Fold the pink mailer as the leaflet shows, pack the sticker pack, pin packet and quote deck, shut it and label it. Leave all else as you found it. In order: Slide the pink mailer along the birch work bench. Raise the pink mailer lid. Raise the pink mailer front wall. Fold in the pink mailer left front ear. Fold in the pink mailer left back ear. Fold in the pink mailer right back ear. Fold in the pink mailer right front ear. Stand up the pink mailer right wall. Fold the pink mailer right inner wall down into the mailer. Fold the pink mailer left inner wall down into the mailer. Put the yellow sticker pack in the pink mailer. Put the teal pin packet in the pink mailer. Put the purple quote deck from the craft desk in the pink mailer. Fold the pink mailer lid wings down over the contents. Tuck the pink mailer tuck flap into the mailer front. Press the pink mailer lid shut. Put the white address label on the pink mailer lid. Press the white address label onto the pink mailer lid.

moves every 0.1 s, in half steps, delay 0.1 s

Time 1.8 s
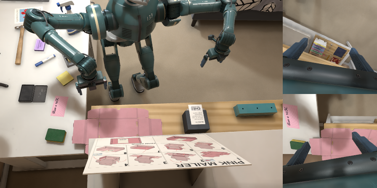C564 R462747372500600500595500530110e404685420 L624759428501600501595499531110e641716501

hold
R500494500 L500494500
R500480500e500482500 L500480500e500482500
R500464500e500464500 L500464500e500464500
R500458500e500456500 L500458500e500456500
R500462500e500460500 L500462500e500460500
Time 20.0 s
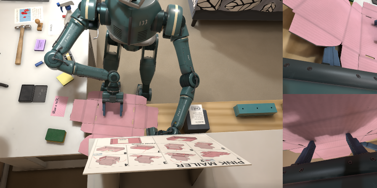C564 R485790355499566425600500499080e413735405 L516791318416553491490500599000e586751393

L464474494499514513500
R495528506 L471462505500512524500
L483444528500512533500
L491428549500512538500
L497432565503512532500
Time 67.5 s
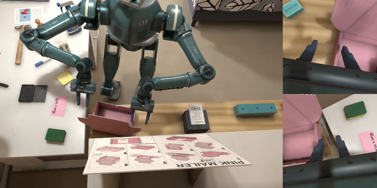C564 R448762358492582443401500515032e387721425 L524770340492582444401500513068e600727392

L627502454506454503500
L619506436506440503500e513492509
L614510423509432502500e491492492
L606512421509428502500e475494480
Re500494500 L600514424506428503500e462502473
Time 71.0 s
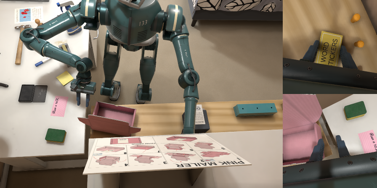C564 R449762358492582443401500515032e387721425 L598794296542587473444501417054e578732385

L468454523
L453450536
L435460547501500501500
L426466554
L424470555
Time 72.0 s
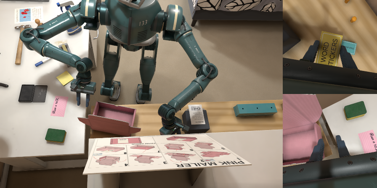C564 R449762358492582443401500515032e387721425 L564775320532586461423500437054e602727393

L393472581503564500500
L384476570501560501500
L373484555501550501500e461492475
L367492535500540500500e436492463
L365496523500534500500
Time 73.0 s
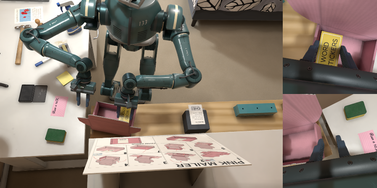C564 R448762358491582443401500515032e387721424 L499769344493587451401501515054e578726383

L493510496499502501500
hold
hold
L500526494
L497552492
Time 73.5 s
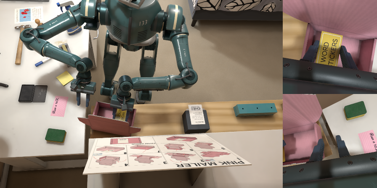C564 R449762358492582443401500515032e387721425 L496772343491587451402500518054e575728383

L497562492
L497560492
L498548493
L498534496
L500528500
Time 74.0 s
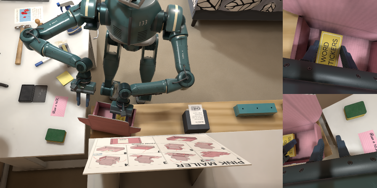C564 R449762358491582443401500515032e387721425 L495787341491587451402500518054e574735385

L500524500
L500514500
L500504500
hold
hold
L500500500501500499511
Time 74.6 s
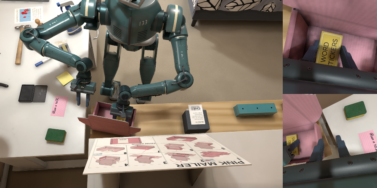C564 R449762358492582443401500515032e387721425 L495792341491586451402500518054e573738385

hold
L500498500
L500492500
L500464503e505476494
L503432506
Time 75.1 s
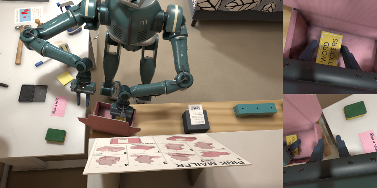C564 R449762358491582443401500515032e387721425 L495791341492587451402500518065e573737385

L508408512
L518402516500500500510
L556426510500508500500
L596456502503518500500
L622482495503522500500
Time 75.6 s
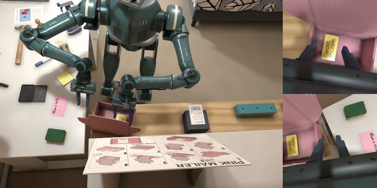C564 R448762358492582443401500515032e387721425 L501769344490587451402500520065e581726384

L627496492503522500500
L624504478503524500500
L617510458503528497500
L599514431503532497500
L581518406501538499500
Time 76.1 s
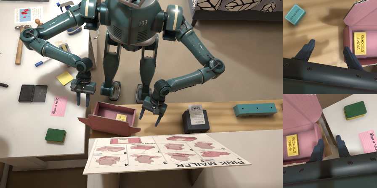C564 R449762358492582443401500515032e387721425 L535768338480588457409500543075e611725399

L566522393501540499500
L555522393500536497500
L543518406500532497500
L532512426500526497500
L518506457500514497500
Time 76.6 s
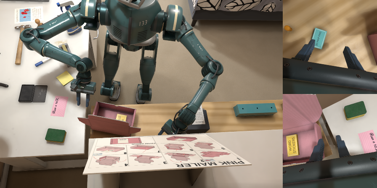C564 R449762358491582443401500515032e387721425 L553774311467589468429499570075e607727395

hold
hold
hold
L495530490499500499492
L494558480
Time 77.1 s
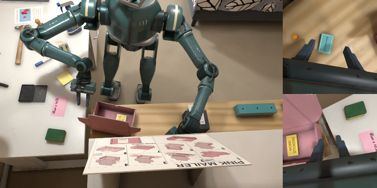C564 R449762358492582443401500515032e387721425 L555775306466589470434499575075e602727392

L491566478
L491558481
L491552486
L491544489
L494524495
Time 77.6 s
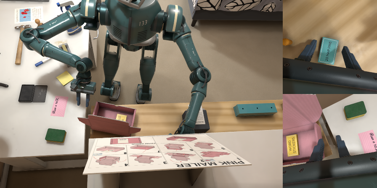C564 R449762358491582443401500515032e387721425 L553791302466589470434500575067e593733390

L499506499
hold
L500500500500502500473
hold
L500500500500500500500
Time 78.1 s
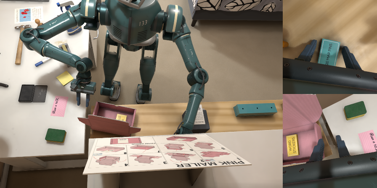C564 R449762358492582443401500515032e387721425 L552794301466589471434500575065e591735389

hold
hold
hold
hold
L500500500500500500495
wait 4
L501468501
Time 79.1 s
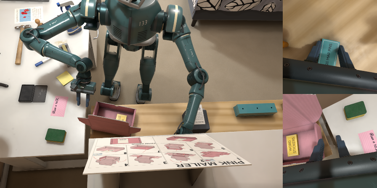C564 R449762358492582443401500515032e387721425 L552794301466589471434500575044e591735389

L502438504
L501422514
L497424527500496500500
L485442552501486501500e556468525
L472464575501478501500
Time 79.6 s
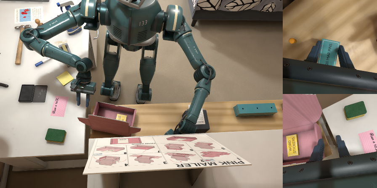C564 R449762358492582443401500515032e387721425 L552776305467589469432500573044e598728391

L466476591501472501500
L460480605501470501500
L452484608503468500500
L443484603503466500500
L427488585503468500500
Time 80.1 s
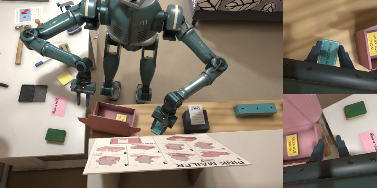C564 R449762358492582443401500515032e387721425 L541769331477589461414501551044e612723399

L406492560501472501500
L390496537500476500500
L383498520500478500500
L384500510500478500500
L389502509500478500500e384496458
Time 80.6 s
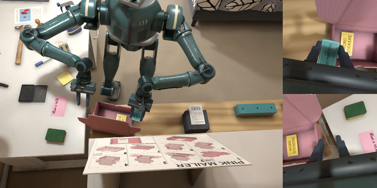C564 R449762358491582443401500515032e387721424 L513767344488589457404500528044e596724389

L410512504500484500500e403498473
L444526492499492501500
L476526491499496501500
L493512496
hold
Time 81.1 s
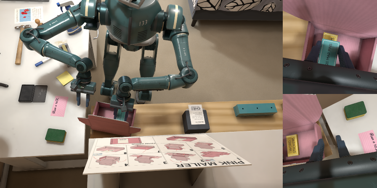C564 R449762358491582443401500515032e387721424 L496772344492589455401500517044e574725383

L501500499
hold
L500514497
L498538493
L497552489
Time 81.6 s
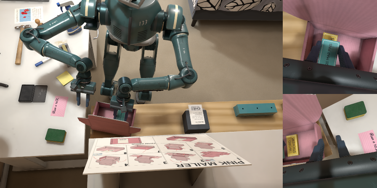C564 R449762358492582443401500515032e387721425 L496774343492589455401500517044e574726383

L497552489
L498542493
L500534497
L500526497
L499524499
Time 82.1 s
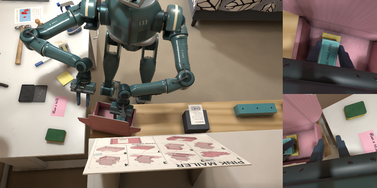C564 R449762358491582443401500515032e387721425 L495786341493589455401500517044e573732384

L500516500
L500506500
hold
hold
R465500517503490500500 L500500500500500500512
R429502535504478501500 L500498500
